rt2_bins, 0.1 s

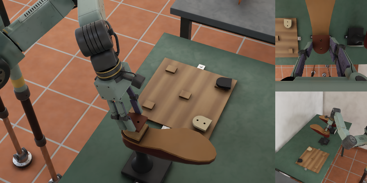R 655 144 225, 33 7 -94, 23 -97 1, 48. Camera 1147 -345 1091, -46 48 -74, 75 66 -4

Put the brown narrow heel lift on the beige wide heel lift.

0 128 128 125 128 128 128 171
